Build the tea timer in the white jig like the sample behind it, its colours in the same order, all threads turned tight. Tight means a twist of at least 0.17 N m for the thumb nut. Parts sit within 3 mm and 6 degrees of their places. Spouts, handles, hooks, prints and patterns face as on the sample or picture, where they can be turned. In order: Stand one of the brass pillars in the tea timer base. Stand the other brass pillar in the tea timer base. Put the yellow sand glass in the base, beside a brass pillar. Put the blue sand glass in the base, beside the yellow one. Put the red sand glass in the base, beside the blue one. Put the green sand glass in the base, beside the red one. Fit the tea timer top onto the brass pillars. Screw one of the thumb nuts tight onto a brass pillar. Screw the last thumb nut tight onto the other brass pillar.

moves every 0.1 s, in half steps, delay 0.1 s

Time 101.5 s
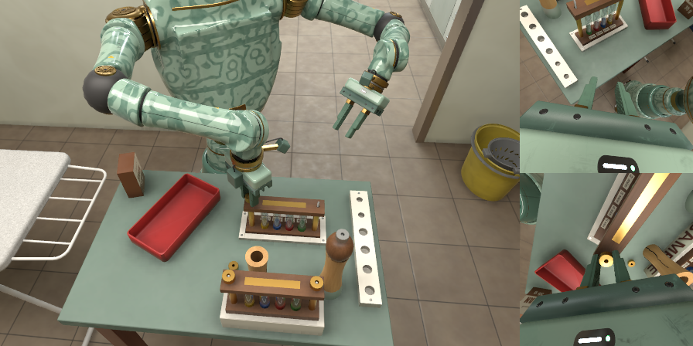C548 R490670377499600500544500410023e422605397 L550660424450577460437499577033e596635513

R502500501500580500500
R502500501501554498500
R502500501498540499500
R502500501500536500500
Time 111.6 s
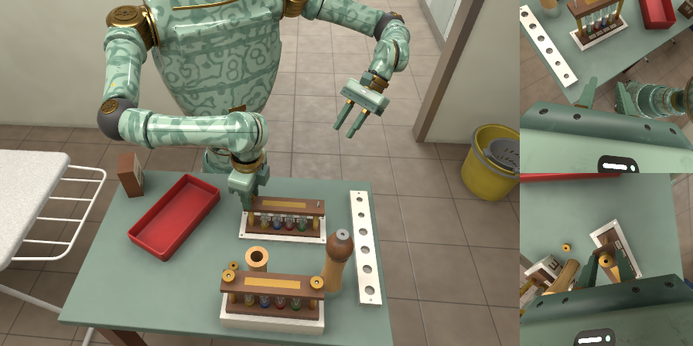C548 R490671377500600500518500598033e421622398 L550660424450577460437499577033e596635513

R499498502500390500500
R500498500500390500500
R500498500500392500500
R500498500500392500500
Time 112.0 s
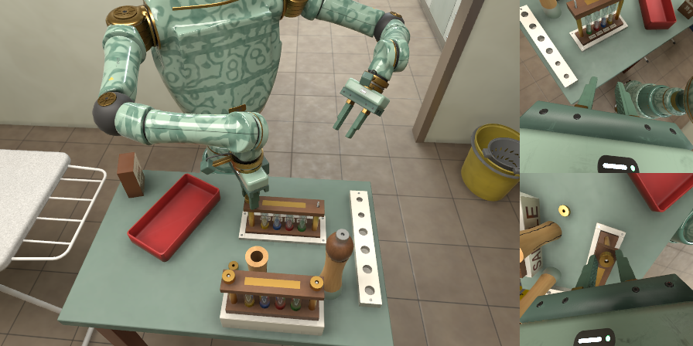C548 R490671377500600500439499579033e421618397 L550660424450577460437499577033e596635513

R499500502500392500500
R499500502500392500500
R500498500500390500500
R500498500500390500500
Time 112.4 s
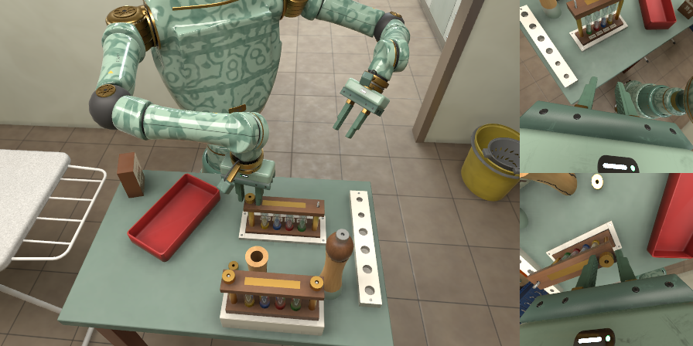C548 R490671377499600501400499508033e421613397 L550660424450577460437499577033e596635513

R502498501498392499500
R500500503500392500500
R499498502500392500500
R500498500500390500500
